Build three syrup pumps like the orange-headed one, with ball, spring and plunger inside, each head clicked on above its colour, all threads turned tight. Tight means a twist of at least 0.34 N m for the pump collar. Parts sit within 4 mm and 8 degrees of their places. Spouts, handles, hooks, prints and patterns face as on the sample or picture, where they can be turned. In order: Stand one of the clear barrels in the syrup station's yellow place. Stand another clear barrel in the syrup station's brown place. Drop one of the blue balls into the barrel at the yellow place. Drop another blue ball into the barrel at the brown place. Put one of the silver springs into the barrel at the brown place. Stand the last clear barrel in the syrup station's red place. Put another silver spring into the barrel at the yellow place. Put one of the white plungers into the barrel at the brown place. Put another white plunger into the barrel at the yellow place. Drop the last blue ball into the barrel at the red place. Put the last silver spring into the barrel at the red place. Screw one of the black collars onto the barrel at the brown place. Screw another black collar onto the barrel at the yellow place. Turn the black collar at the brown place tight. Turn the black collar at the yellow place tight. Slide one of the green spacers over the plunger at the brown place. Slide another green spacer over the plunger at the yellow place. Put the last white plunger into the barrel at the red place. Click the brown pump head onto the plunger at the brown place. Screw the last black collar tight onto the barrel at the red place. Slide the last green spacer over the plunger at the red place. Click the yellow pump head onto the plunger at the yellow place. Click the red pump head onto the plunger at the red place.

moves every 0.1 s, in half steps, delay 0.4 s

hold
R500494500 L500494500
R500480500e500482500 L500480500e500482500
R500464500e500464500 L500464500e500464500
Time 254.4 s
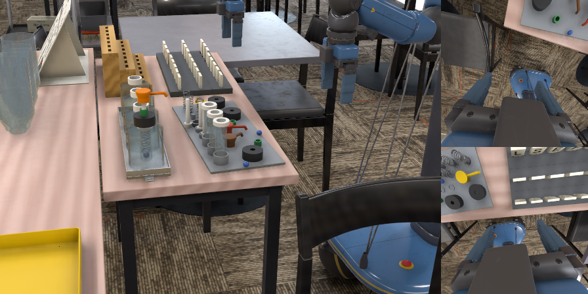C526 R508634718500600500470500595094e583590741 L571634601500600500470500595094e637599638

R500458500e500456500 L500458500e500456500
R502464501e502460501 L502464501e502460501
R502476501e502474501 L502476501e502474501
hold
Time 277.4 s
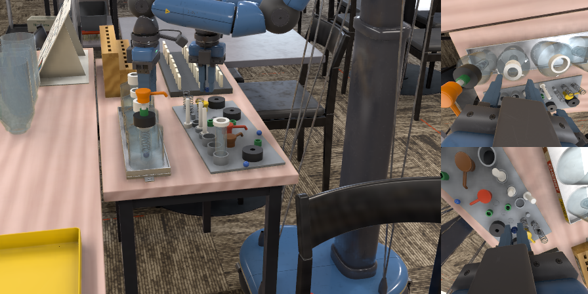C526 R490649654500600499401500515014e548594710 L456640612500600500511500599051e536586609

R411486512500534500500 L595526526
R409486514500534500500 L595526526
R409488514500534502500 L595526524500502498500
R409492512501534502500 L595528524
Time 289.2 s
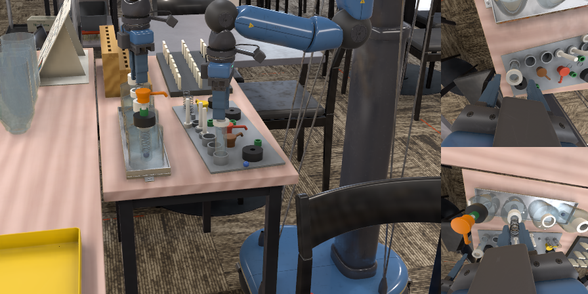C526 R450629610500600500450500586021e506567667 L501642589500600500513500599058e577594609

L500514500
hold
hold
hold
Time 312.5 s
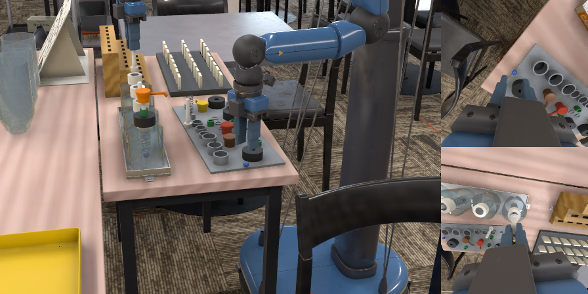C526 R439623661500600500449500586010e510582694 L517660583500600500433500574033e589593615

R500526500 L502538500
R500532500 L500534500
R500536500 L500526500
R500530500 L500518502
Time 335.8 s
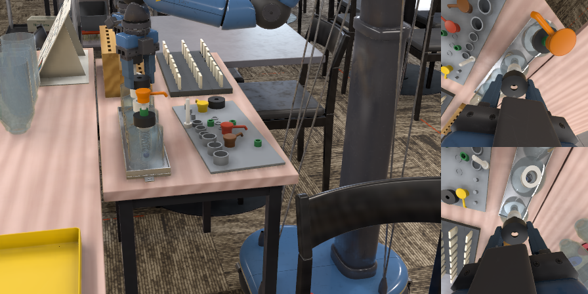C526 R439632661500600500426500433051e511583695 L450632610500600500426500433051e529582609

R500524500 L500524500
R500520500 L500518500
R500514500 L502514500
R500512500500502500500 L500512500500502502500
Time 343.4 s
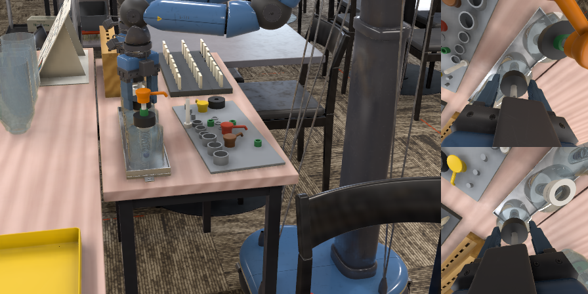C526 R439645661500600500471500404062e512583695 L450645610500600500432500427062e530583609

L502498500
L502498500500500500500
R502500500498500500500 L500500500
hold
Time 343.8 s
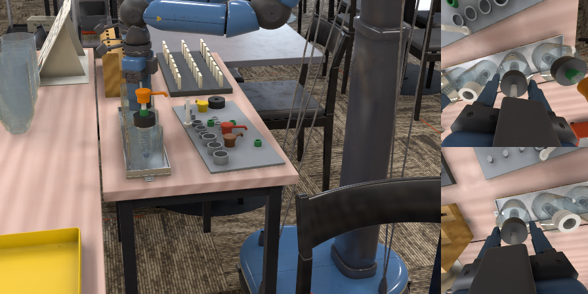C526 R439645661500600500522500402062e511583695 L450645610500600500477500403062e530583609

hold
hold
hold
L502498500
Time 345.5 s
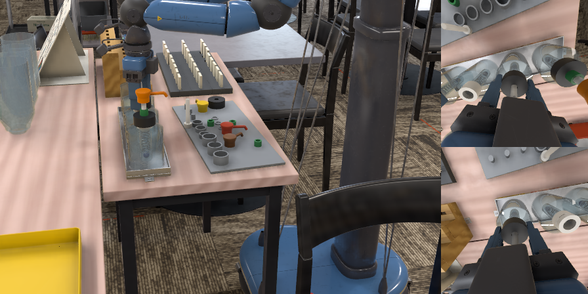C526 R439645661500600500523500403052e512583695 L450645610500600500478500402052e530583609

R500498498500596500500 L502500500500596500500
R500500498500602500500 L500500500500600500500
R500500498500602500500 L500500500500600500500
R500500498500602500500 L500500500500600500500
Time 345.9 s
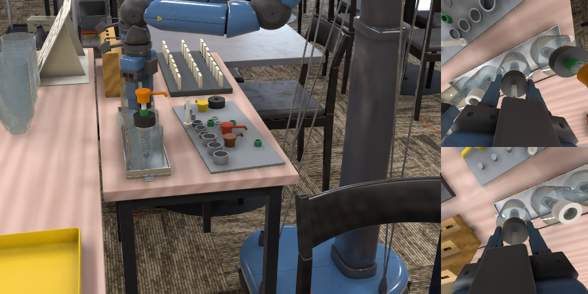C526 R439645661500600500493500400052e512583695 L450645610500600500450500413052e530583609

R500500498500602500500 L500500500500602500500
R500500498500602500500 L500500500500602500500
R500500498500602500500 L500500500500600500500
R500500498500602500500 L500500500500600500500
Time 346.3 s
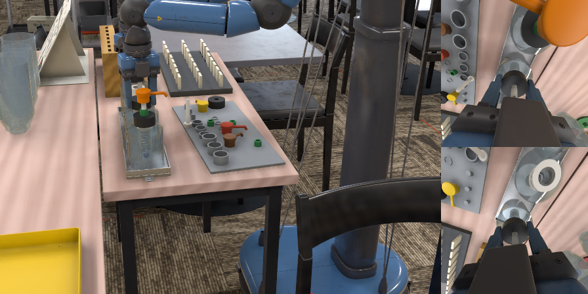C526 R439645661500600500426500433052e512583695 L450645610500600500404500472052e530583609

R500500498500602500500 L500500500500602500500
R500500498500602500500 L500500500500602500500
R500500498500602500500 L500500500500600500500
R499500498500602500500 L500500500500600500500
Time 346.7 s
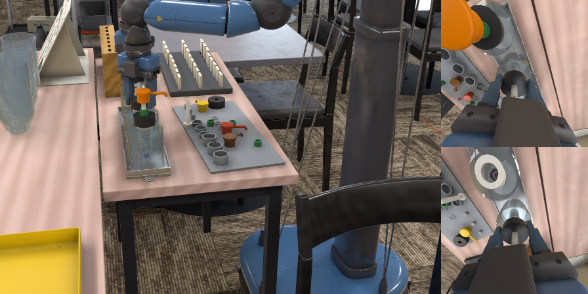C526 R439645661500600500400500504052e512583695 L450645610500600500412500547052e530583609

R499500498500602500500 L500500500500600500500
R499500498500602500500 L500500500500602500500
R499500498500602500500 L500500500500602500500
R500500500500602500500 L500500500500600500500
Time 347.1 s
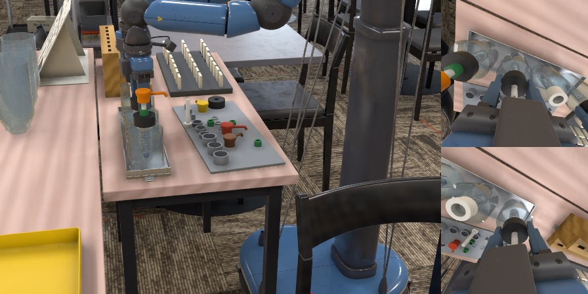C526 R439645661500600500432500573052e512583695 L450645610500600500471500596052e530583609

R500500500500602500500 L500500500500600500500
R500500500500602500500 L500500500500600500500
R500500500500602500500 L500500500500600500500
R500500500500600500500 L500500500500602500500
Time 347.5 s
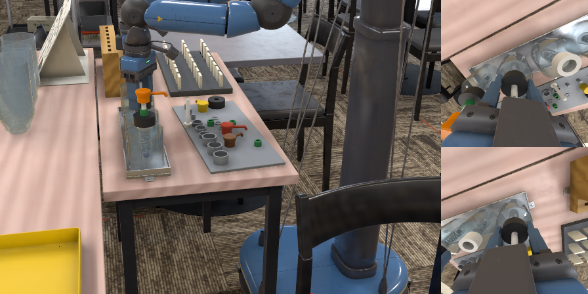C526 R439645661500600500503500600052e512583695 L450645610500600500547500589052e530583609

R500500500500600500500 L500500500500602500500
R500500500500602500500 L500500500500600500500
R500500500500602500500 L500500500500600500500
R500500500500600500500 L500500500500602500500
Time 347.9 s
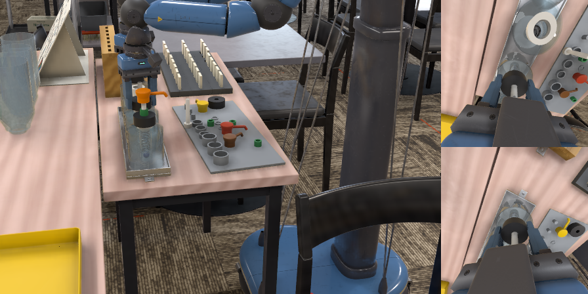C526 R439645661500600500572500569052e512583695 L450645610500600500595500531052e530583609

R500500500500600500500 L500500500500602500500
R500500500500602500500 L502500500500600500500
R500498500500594500500 L502500500500592500500
R500498500500580500500 L502500500500580500500
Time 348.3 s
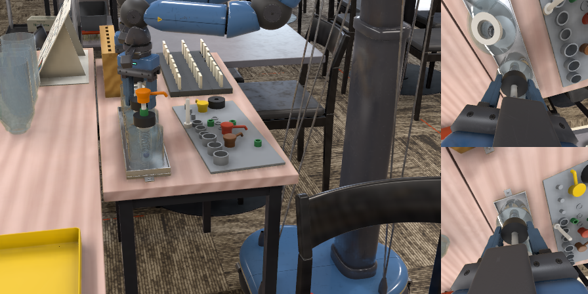C526 R439645661500600500600500499052e512583695 L450645610500600500589500455052e530583609

R500498500500554500500 L502498500500556500500
R500498500500524500500 L502498500500524500500
L502498500500506500500
hold
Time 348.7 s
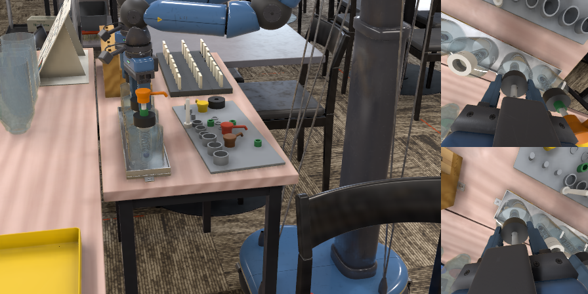C526 R439646661500600500573500432052e512583695 L450645610500600500537500407052e530583609

hold
R500498500500500500510 L502498500500498500510
hold
hold
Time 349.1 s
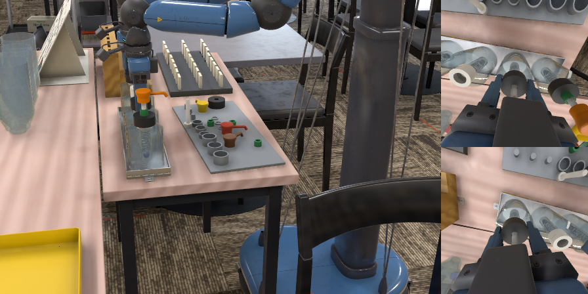C526 R439646661500600500560500420052e512583695 L450645610500600500519500402052e530583609

hold
R502500500500490500500 L500500500500490500500
R502500500500472500500 L500500500500472500500
R502500500500444500500 L498500500500446500500
R500500500500416500500 L500500500500416500500
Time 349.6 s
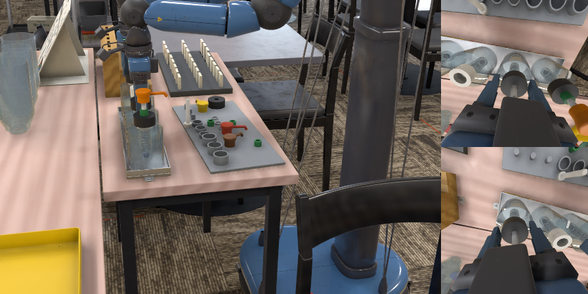C526 R439645661500600500560500420062e511583695 L450645610500600500520500402062e530583609

R500500498500400500500 L500498500500400500500
R500500498500394500500 L502498500500396500500
R502500500500392500500 L500498500500394500500
R501498502500392500500 L500500500500394500500
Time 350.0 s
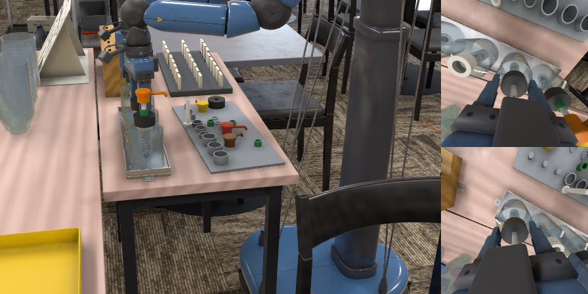C526 R439645661500600500582500443062e512583695 L450646610500600500549500413062e530583609

R500500502500392500500 L500500500500394500500
R500500500500392500500 L502500500500394500500
R500498500500394500500 L500500500500394500500
R500498500500394500500 L500500500500394500500
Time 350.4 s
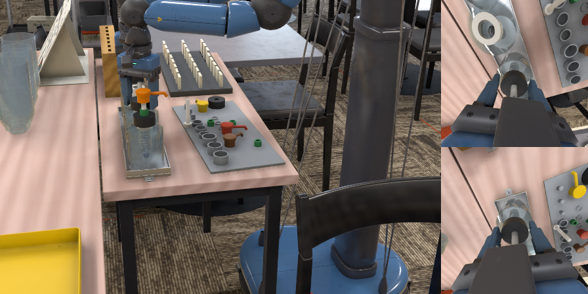C526 R439645661500600500598500521062e512583695 L450645610500600500597500475062e530583609

R500500500500392500500 L500498500500394500500
R500500500500392500500 L500498500500394500500
R500500500500394500500 L500500500500404500500
R500500500500394500500 L500500500500418500500
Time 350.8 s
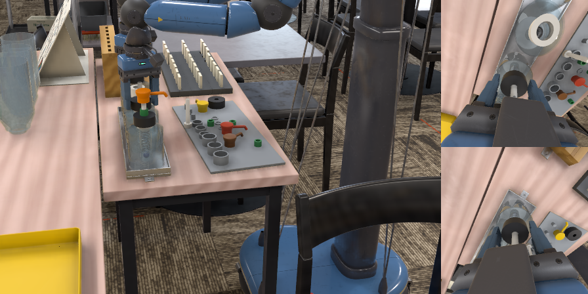C526 R439645661500600500551500586062e512583695 L450646610500600500585500553062e530583609

R502498500500402500500 L500500500500442500500
R502498500500414500500 L502498500500474500500
R500500500500440500500 L502498500500494500500
R500500500500474500500
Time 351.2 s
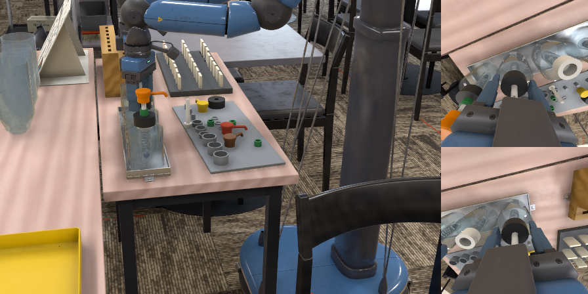C526 R439646661500600500471500596062e512583695 L450646610500600500524500597062e530583609

L500500500
hold
hold
R500500500500500500481 L500500500500500500481
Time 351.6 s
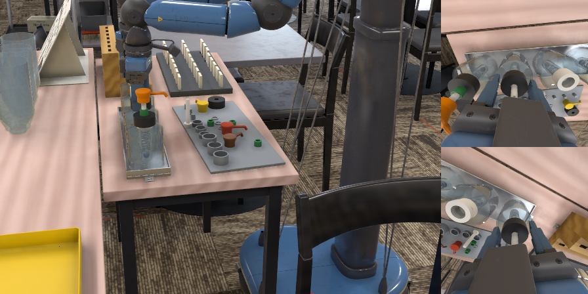C526 R439645661500600500425500567062e512583695 L450645610500600500505500600062e530583609

hold
hold
hold
hold
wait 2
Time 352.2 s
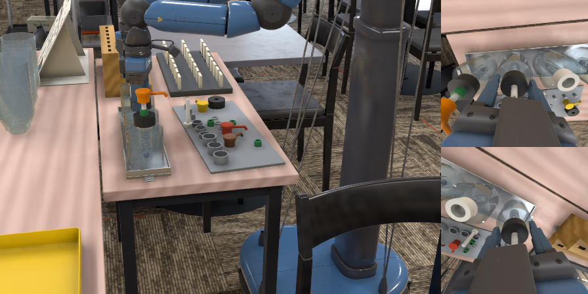C526 R439646661500600500425500566062e512583695 L450646610500600500505500600055e530583609

hold
R500498500500510500500 L500498500500510500500
R500498500500526500500 L500498500500526500500
R500498500500550500500 L500498500500548500500
R500498500500578500500 L500498500500574500500
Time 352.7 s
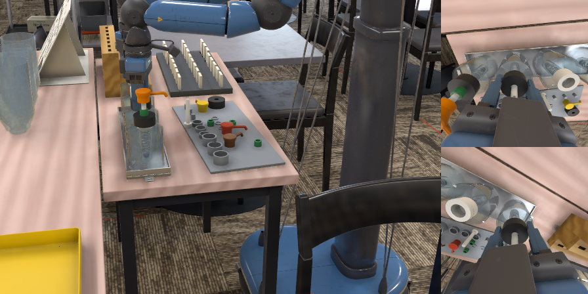C526 R439646661500600500425500566052e512583695 L450646610500600500505500600052e530583609

R502498500500594500500 L500498500500588500500
R502498500500596500500 L500498500500592500500
R502498499500598500500 L500498500500594500500
R502498499500598500500 L500498500500594500500
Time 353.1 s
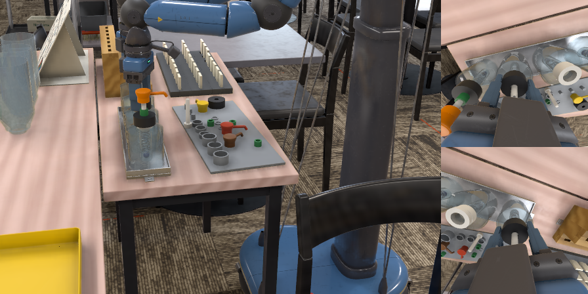C526 R439646661500600500441500580052e512583695 L450646610500600500526500597052e530583609

R502498499500598500500 L500498500500596500500
R502498499500598500500 L500498498500598500500
R500498498500598500500 L500498498500590500500
R500498498500602500500 L500498500500580500500
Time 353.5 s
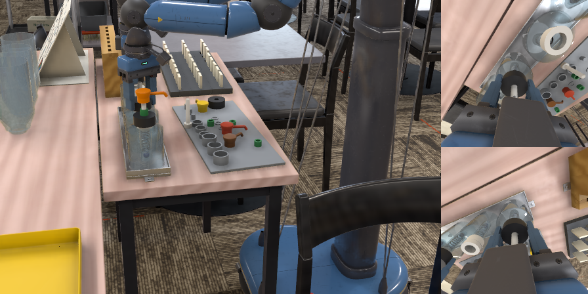C526 R439646661500600500510500600052e512583695 L450646610500600500582500558052e530583609

R500498500500596500500 L500500500500558500500
R498500500500582500500 L500500500500530500500
R500500500500560500500
R500500500500530500500
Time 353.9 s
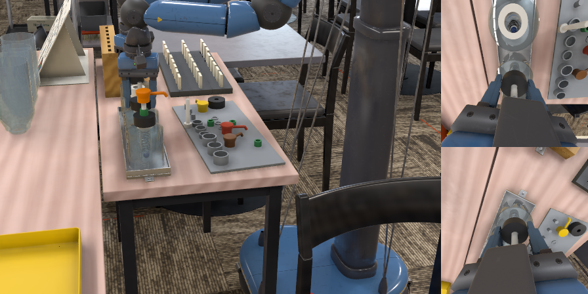C526 R439646661500600500574500568053e512583695 L450646610500600500600500494053e530583609

hold
hold
L500500500500514500500
L500500500500530500500
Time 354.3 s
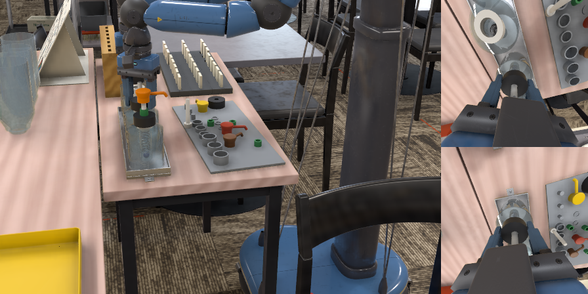C526 R439646661500600500598500517052e512583695 L450645610500600500595500468051e530583609

L500500500500550500500
L501500502500572500500
L501500502500582500500
L502500500500580500500
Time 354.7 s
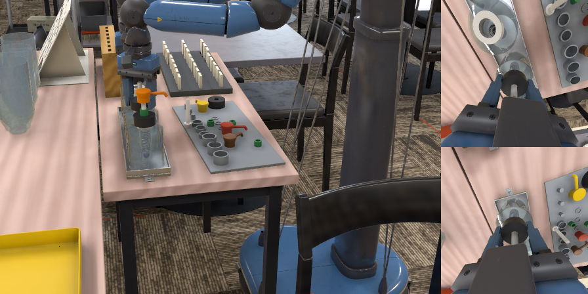C526 R439646661500600500599500515052e511583695 L450645610500600500594500465051e530583609

L500500500500570502500
L500500500500556500500
L500500500500534500500
hold
